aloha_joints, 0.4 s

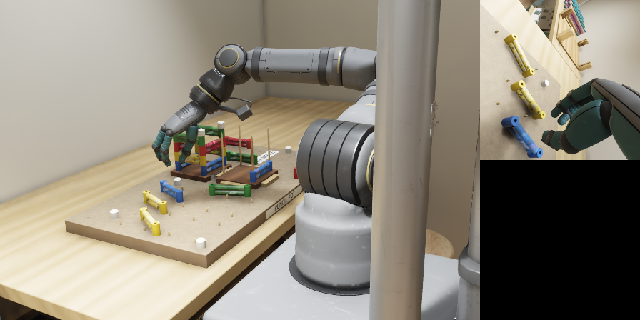R joints 98 75 96 108 -44 55 -69, 459 -137 909, 31 -5 -95, 42 91 9, 19, tips 12 24 104, 18 55 105, 3 55 105. Torso joints 477. Base. Camera -195 656 1230, 51 -80 -31, -85 -52 -5
[1.714, 1.310, 1.670, 1.882, -0.775, 0.966, -1.209, 0.23, 0.012, 0.024, 0.104, 0.018, 0.055, 0.105, 0.003, 0.055, 0.105, 0.477, 0.000, 0.000, 0.000]

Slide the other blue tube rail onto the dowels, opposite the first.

[1.516, 1.476, 1.540, 1.576, -0.674, 1.181, -1.255, 0.24, 0.012, 0.024, 0.104, 0.018, 0.056, 0.105, 0.003, 0.055, 0.105, 0.477, 0.000, 0.000, 0.000]
